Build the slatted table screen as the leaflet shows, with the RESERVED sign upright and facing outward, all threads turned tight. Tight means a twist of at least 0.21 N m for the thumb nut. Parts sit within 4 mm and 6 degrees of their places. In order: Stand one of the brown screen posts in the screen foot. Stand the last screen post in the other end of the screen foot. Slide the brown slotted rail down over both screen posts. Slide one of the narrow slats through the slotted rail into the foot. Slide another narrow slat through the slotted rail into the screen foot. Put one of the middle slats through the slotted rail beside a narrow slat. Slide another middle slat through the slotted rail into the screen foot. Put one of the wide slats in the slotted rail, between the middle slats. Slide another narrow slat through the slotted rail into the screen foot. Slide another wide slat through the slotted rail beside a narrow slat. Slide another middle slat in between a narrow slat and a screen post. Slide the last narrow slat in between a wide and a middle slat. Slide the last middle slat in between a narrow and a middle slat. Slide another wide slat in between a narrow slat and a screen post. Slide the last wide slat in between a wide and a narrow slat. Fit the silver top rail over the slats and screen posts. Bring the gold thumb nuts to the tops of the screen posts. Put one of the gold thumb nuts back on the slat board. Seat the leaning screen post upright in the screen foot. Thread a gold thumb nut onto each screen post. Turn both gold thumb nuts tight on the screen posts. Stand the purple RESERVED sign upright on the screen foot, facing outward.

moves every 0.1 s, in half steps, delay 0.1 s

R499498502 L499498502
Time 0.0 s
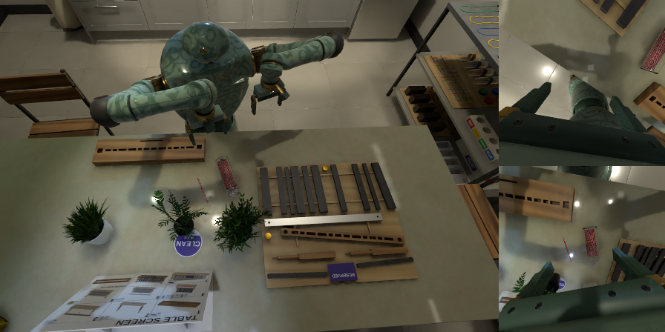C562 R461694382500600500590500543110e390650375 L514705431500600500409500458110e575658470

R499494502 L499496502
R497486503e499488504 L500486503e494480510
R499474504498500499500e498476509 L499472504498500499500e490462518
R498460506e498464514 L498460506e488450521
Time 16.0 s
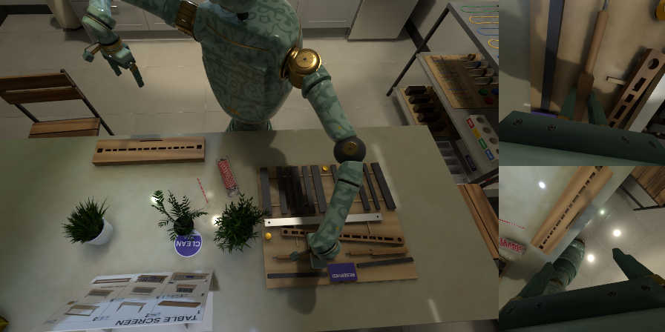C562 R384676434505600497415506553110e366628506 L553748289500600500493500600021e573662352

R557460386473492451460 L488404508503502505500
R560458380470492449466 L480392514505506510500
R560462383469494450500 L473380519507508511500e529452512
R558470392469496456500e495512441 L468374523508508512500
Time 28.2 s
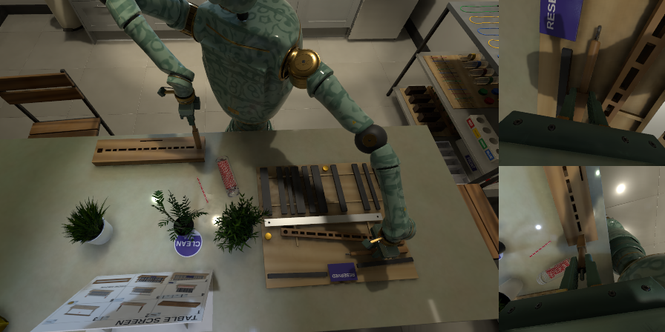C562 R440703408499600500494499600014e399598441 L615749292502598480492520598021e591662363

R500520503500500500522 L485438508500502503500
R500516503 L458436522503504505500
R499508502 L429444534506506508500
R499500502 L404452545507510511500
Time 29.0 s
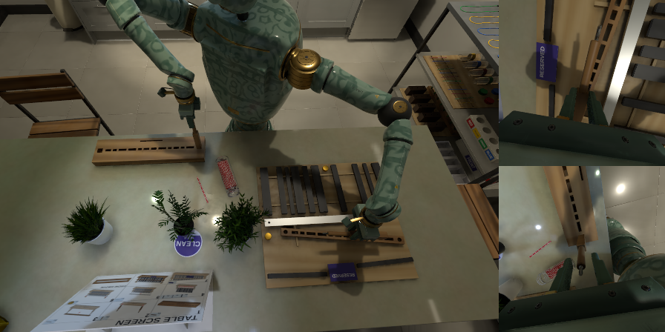C562 R440702408499600500494499600036e398599441 L586728306490599487500513599021e607649379

R485412496495486490500 L381460557511512515500
R463420487488468480500e406534580 L383460555511512515500
R441430477479450472500 L380458555508512515500
R421438470470440467500 L377458556508512515500
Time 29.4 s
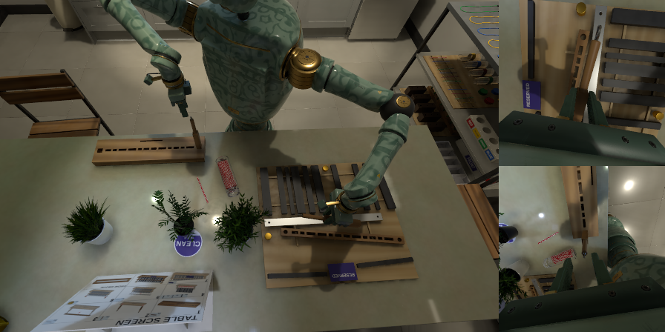C562 R435684406509599495478507597036e387597455 L562719317480598495507507600021e608648381

R415442470465436467500 L381460557510510516500
R414444469458436469500 L383460555510510516500
R414442469451436471500 L381460557508512515500
R421450470448444475500 L380462558508512515500
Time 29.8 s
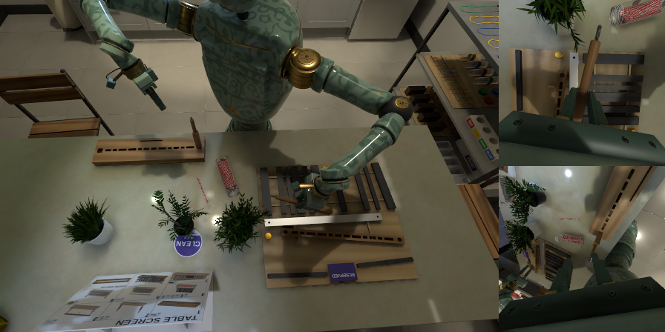C562 R418672399539590480443541571036e367618475 L537710329470595502514503599021e606647378

R434460470453454478500 L381464557510512516500
R459480474465468486500e492534506 L380470555509512518500
R483498480478482492500 L378476557507510516500e453500447
R498504490 L380480558507510516500e444496445
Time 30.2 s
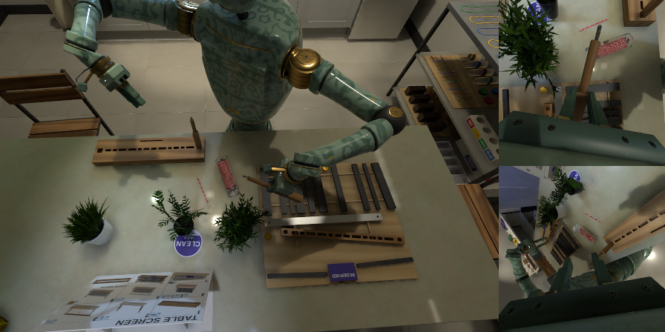C562 R406665394558576470434565536036e363631482 L511704341460591510523499597021e600648370

R501502498497498500500 L377480558507510516500
L379482560507510516500
L378482557507510516500
L380482558506510518500
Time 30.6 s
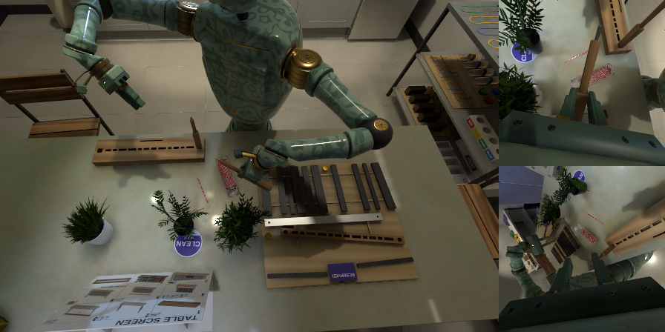C562 R406666393559575470433567533036e362632481 L486700353452586517530498595021e586648358

L376480560506510518500
R500500500 L376480560506510518500e401502459
L377480558506510518500
L380480558506510518500
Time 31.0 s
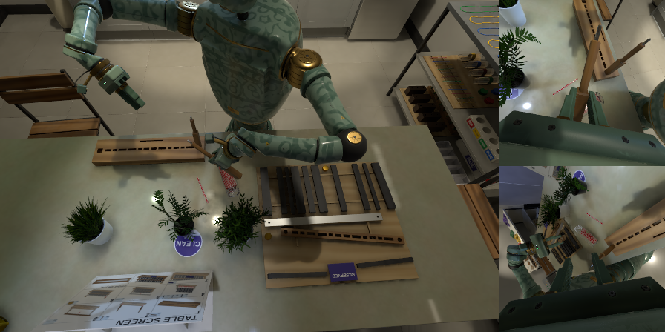C562 R406666393559575470433567534036e362632481 L460696366444579525537498593021e566649348

L383480558506508518500
L385482555504508517500
L394482551504508517500
L418486541502506513500
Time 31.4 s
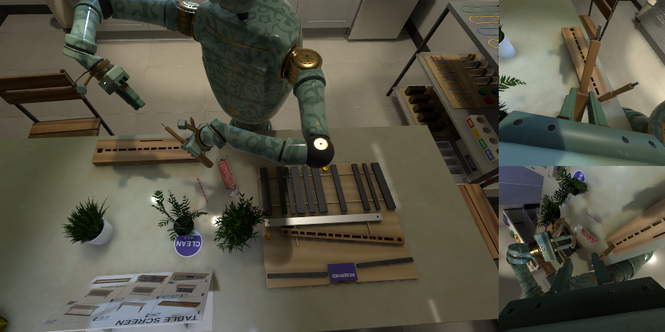C562 R406666393559575470433567534036e362632481 L436692377437571531544499590021e544652344

L446490527502502510500
L474494512
hold
hold
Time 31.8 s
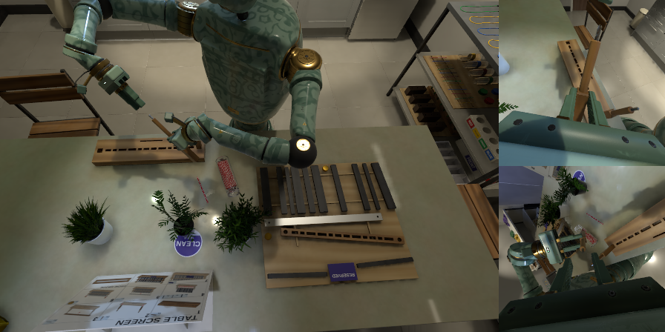C562 R406666393559575470433567534036e362632481 L426690382434567533545500589021e532654344

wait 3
L500500503
hold
L502500501
hold
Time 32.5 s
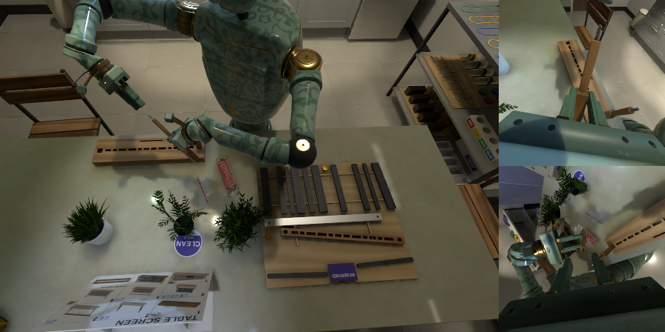C562 R406666393559575470433567534036e362632481 L426691382434567533545500589021e532654344

hold
R507508498
R516518493500498500500
R529536488500496500500
R537550481499496502500
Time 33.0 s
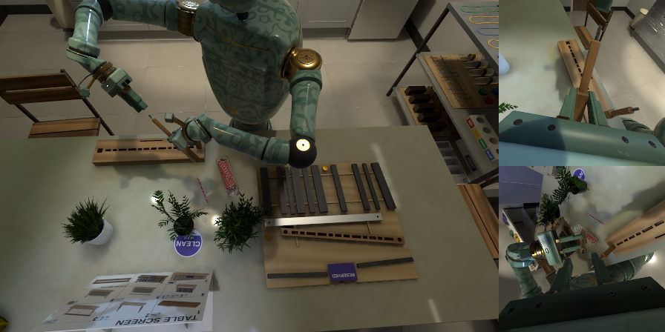C562 R409669392560575470433567533036e362632480 L426691382434567533545500589021e532654344

R541556480499496502500
R541552480500496503500
R533540486500496503500e505506470
R521526491499498502464
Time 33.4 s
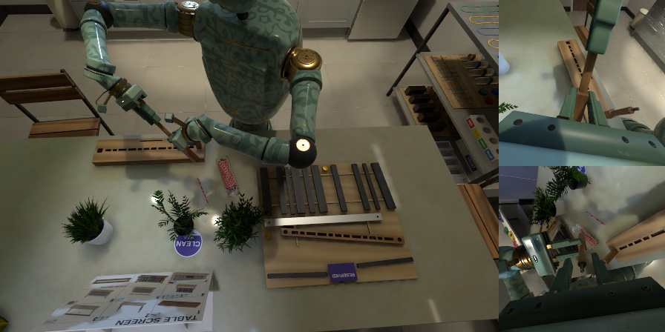C562 R417680387560575473431566531036e363636473 L426691382434567533545500589021e532654344

R508512496
hold
L500498503
L500498503500500500514
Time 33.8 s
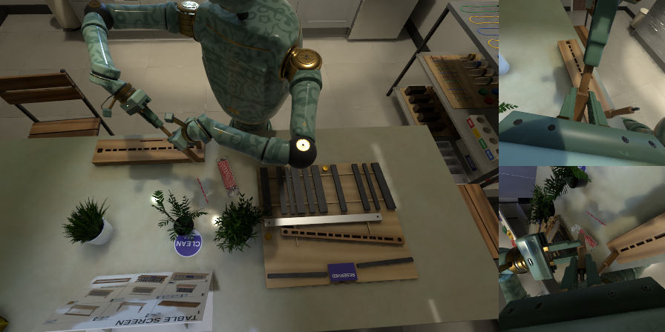C562 R419683387560575472431566530014e363637471 L426691382434567533545500589021e532654344

hold
hold
R502498501
L503498500
R497498500 L511490496e510488498
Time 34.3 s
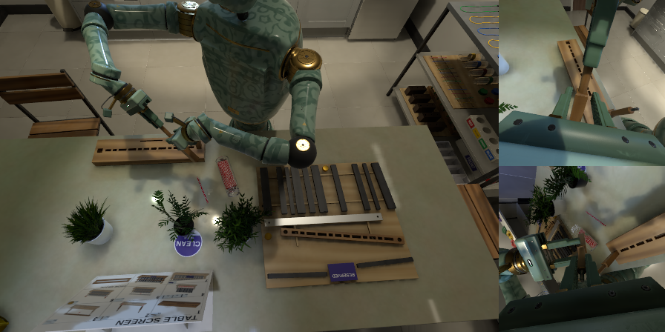C562 R419683387559576472431566530014e363637471 L426691383434567533545500589035e532654344

R486500501504504501500 L521482491
R457504501515512504500 L542476478500500497500
R426510500523522509500 L566476469500498494506
R395514500531532513500e504476498 L590488458499496489500
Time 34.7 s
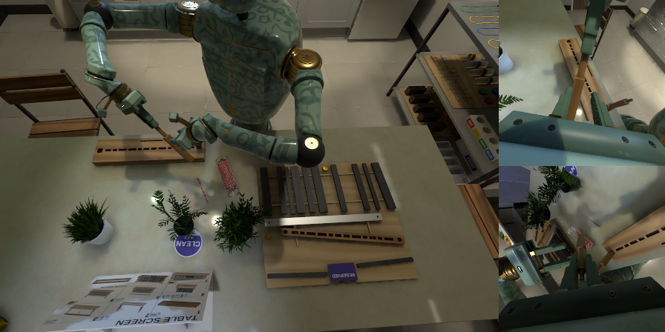C562 R412684387556579474431562538014e363636471 L432687379435568533545500589035e537651344

R374518501535540517500e506470492 L609506451499496483500
R365518501536544520500e509470484 L618518448498494480500
R364518503534546521500e508476478 L622524446498494477500
R365516501532548524500e510482469 L622524446497494476500
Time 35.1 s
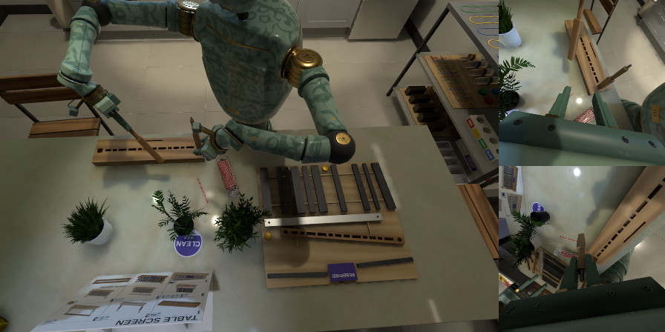C562 R386688387539590482441540571014e364631470 L455688368441576529541496591041e557648345

R362518502529550525500e510498467 L622524446497492479500
R361516500526550525500e512504458 L622524446497492479500
R361516503523550525500e513514451 L625526446495492478500
R366516504519548527500e514522449 L623524444495492478500
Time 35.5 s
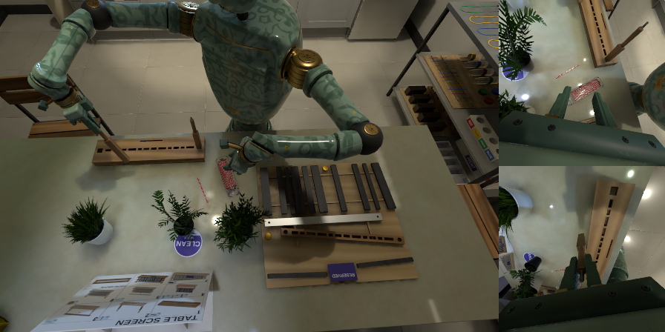C562 R357691387518598492466514593014e367630462 L481693357451584524534493594041e577647352

R372518509515544526500e517526446 L625524446495492478500
R398522521510532519500e509530468 L625528446495492478500
R432522531505518512500 L622532446495492478500
R461518530 L621538447495492478500
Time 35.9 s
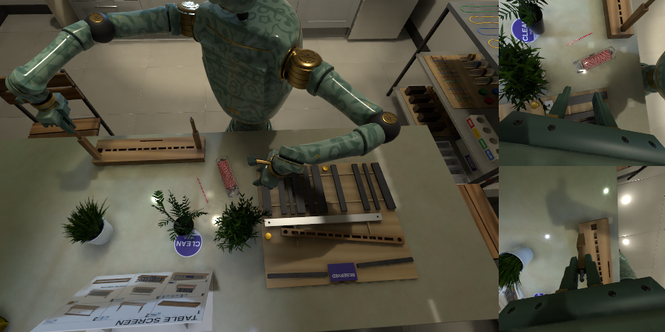C562 R335695389503600499490502599014e369635453 L503698346461590519528492596041e592647362

R486508520500502503500 L619544449495492478500
L619550449492490478500
L618550448492490478500
R502498501 L618550448492490478500
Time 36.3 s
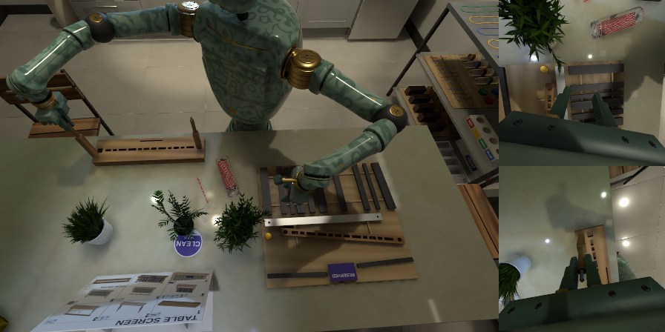C562 R330697393500600500493501600014e368637455 L531708333475596512520493598041e600648371

L618550448492490478500
L619550449491490479500
L618548448493492481500
L621550447493492481500
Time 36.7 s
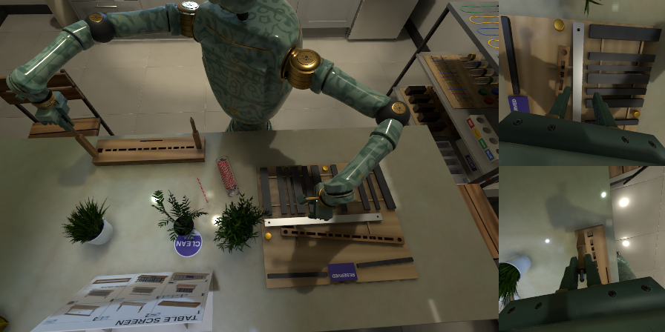C562 R330697393500600500493500600014e368637455 L555719322488599506512495599041e604649375

L616550449491492482500
L614550452492492485500
L603550456
L578548467497498495500
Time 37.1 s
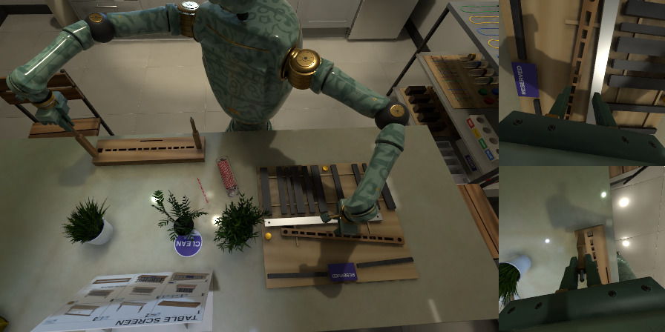C562 R330697393500600500493501600014e368637455 L579730311498600501506499600041e604649375

L549540479
L525522489
L510508498
hold
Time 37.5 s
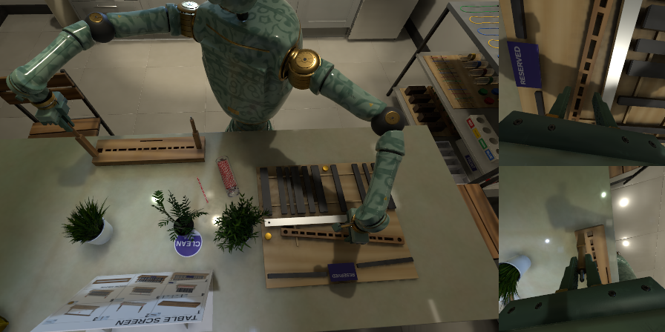C562 R330697393500600500493500600014e368637455 L587737307499600501506499600041e601652372

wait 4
L500498500
hold
hold
L500500500
hold
R500500503
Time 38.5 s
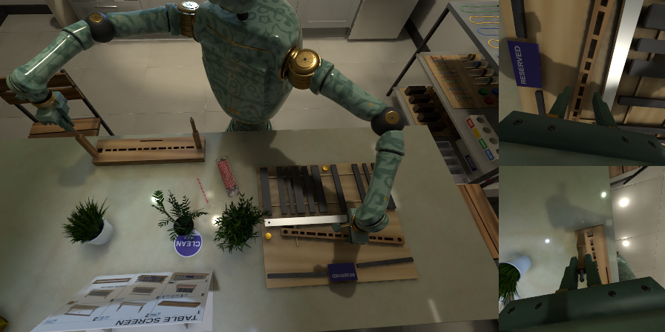C562 R330697393500600500493500600014e368637455 L587737307500600500505500600041e601652372

R499500507 L500510503
R501502514502500501500 L500522503
R502504525 L499540502
R503504534502498501500 L499554502
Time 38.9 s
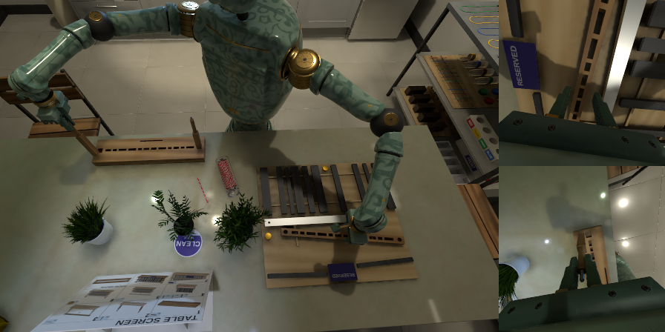C562 R330698395500600500493500600014e367637457 L587740307500600500505500600041e600652371

R501506533 L500552503
R501506524 L500540503
R501510514 L500528503
R500516506 L500516500499500502460
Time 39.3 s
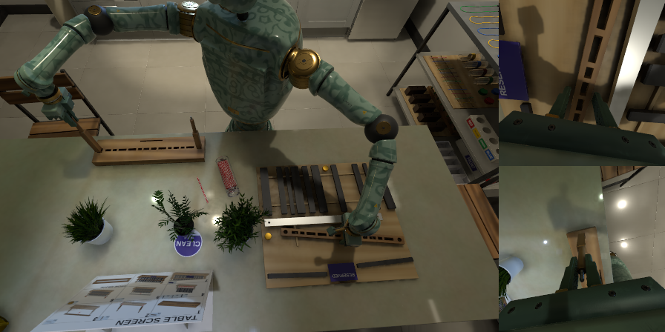C562 R330700401499600500493499600014e365636464 L587751307500600500505500600041e597656368

R499518502 L500506500
R500516500 L500500500500500500500
R500512500
hold
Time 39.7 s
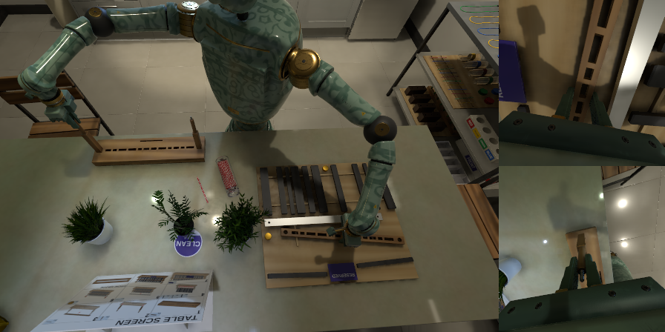C562 R330703401500600500493500600014e364638465 L587752307500600500505500600030e596657367

hold
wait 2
R499504502 L499490502
R499510502 L499474502
R499516502 L497448500
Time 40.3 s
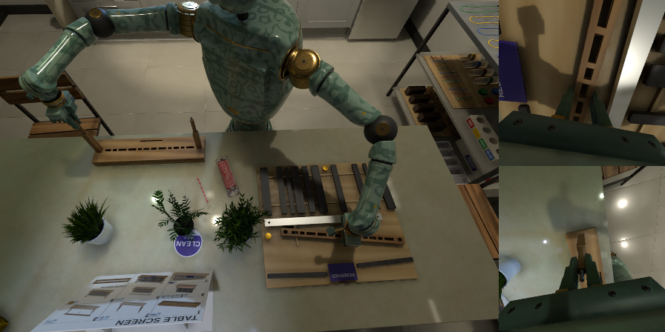C562 R330704401500600500492500600014e364639465 L587751307500600500505500600030e597656367

R500520503502500501522 L493424502
R502518501 L481406507500498500500
R502512501 L468396513500496500500
R500498500 L457386516500494500500
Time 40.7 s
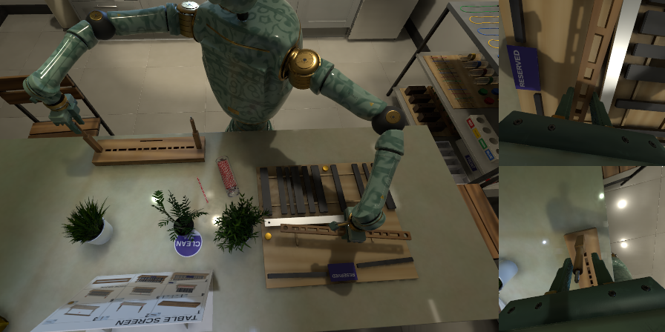C562 R330708401499600501492499600036e364641464 L584734308500600500505500600030e602651372

R499484502 L450382518502494501500
R500458500 L448382519502494501500
R503434500e505464507 L446380520502494501500
R511420493500498500500 L446380520503494500500
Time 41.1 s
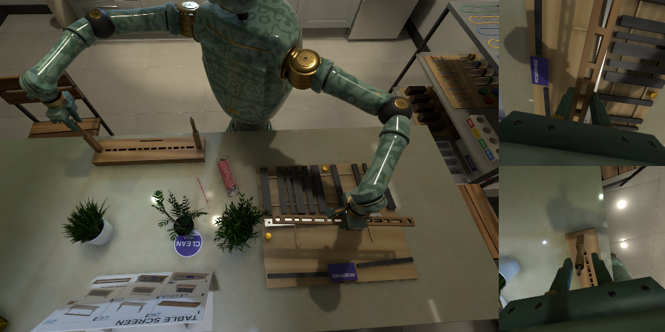C562 R330703401499600501492499600036e364639465 L574709312500600499500501600030e606647378

R524420484499496502524 L445384519503494500500
R548438462499494502500 L434404523502494501500
R573458441499492504500 L419426528500494500500
R589472426500490506500e522472456 L399458535500494500500
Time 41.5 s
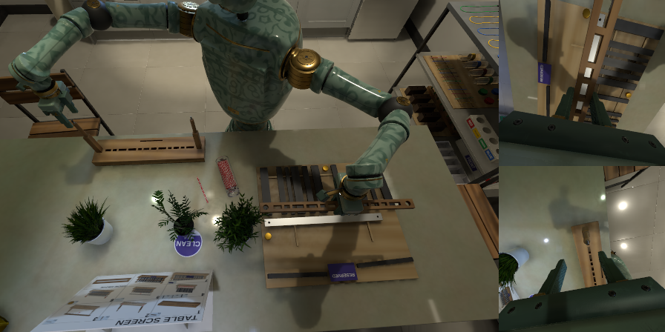C562 R338688395498600500489500599060e366631464 L561687317500600499496501600030e604646376

R596478421499488507500e530472446 L386482542502494501500e481502476
R600482419498488506500e535476440 L378496546e459496452
R601482421498488506500 L375500549502496501500e447496445
R597484420498490506500 L373500547502494501500e440494444
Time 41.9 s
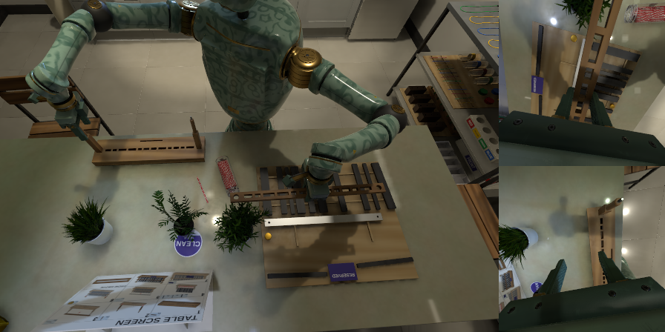C562 R358684378492600499481500598060e372625453 L538683326500600499492501600030e598645368

R594484423498490506500 L373500547502494501500
R576484438499490504500 L375498549502496501500
R555490457500492503500 L375498549500496503500
R529494478 L371498550500494503500
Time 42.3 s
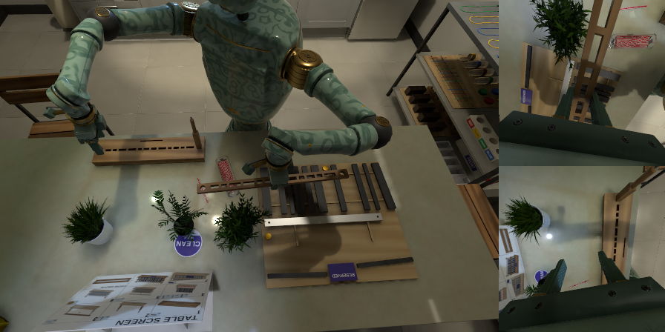C562 R376680363489599498474499596060e382623439 L511683336501600500487500599030e583643355

R508498494 L375500549500494503500
L374498550500496503500
L375498549500496503500
L376500550500494503500
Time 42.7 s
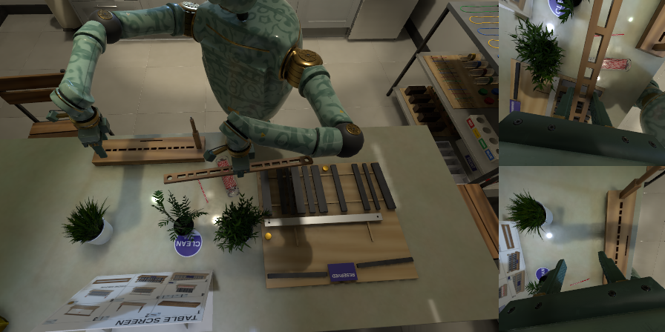C562 R378680361488599497473499596060e384623436 L485683346500600500483500599030e560640346

L375500549500494503500
L375498549502496501500e374494503
L375498549502494501500e373500513
L376500550500494503500
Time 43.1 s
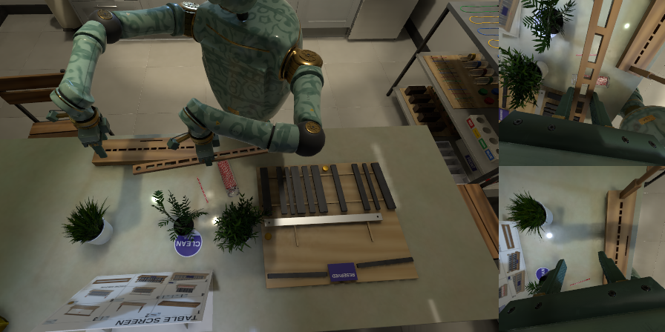C562 R378680361488599497473499596060e384623436 L459683356501600500479500598030e533637344

R502498501 L376500550499494502500
L379500547499496502500
L389500545500496503500
L415500535500496503500
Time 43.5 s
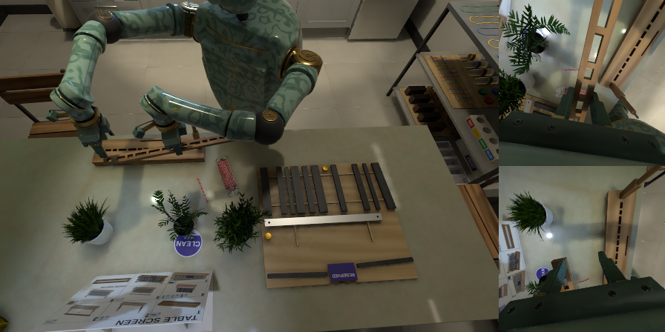C562 R378680361488599497473499596060e384623436 L434683366501600500475500597030e507636352

L447500523
L475498511
hold
hold
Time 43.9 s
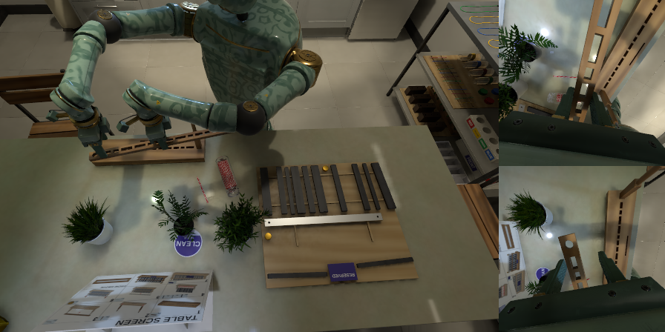C562 R378680361488599497473499596060e384623436 L424683370500600500474500596030e495636359

hold
hold
hold
L500500503
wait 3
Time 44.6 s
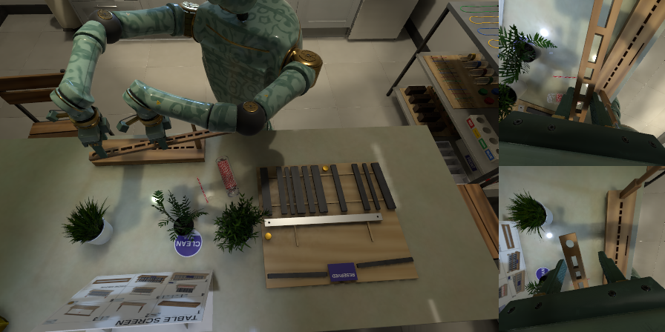C562 R378680361488599497473499596060e384623436 L424683371500600500474500596030e495636359

B501497495
B502487481
B504474463
B506464450
